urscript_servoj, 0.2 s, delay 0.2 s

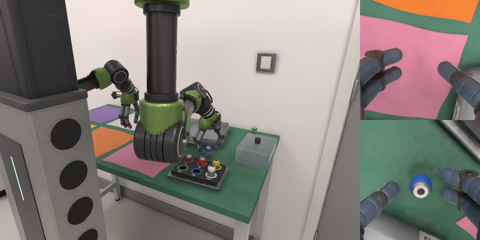R joints -19 -14 113 -33 -76 -123, 412 -167 42, 0 0 -100, -81 59 0, 46, tips 0 -32 146, 12 31 147, -12 31 146. L joints -23 -30 136 -21 -72 -147, 320 160 111, 0 0 -100, 98 17 0, 39, tips 0 29 145, 12 -27 146, -12 -28 146. Torso joints 678. Base. Camera -339 -539 469, 78 53 -35, 56 -83 0
servoj([-0.3335, -0.2419, 1.9772, -0.5751, -1.3336, -2.1525]) # right
rq_move(163) # right
set_thumb([0.000, -0.032, 0.146]) # right
set_index([0.012, 0.031, 0.147]) # right
set_middle([-0.012, 0.031, 0.146]) # right
servoj([-0.4034, -0.5213, 2.3746, -0.3732, -1.2625, -2.5575]) # left
rq_move(176) # left
set_thumb([0.000, 0.029, 0.145]) # left
set_index([0.012, -0.027, 0.146]) # left
set_middle([-0.012, -0.028, 0.146]) # left
set_torso([0.678])
set_base([0.000, 0.000, 0.0000])

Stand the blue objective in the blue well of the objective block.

servoj([-0.3332, -0.2403, 1.9751, -0.5752, -1.3329, -2.1521]) # right
rq_move(183) # right
set_thumb([0.000, -0.027, 0.146]) # right
set_index([0.012, 0.026, 0.147]) # right
set_middle([-0.012, 0.027, 0.146]) # right
rq_move(175) # left
set_index([0.012, -0.028, 0.146]) # left
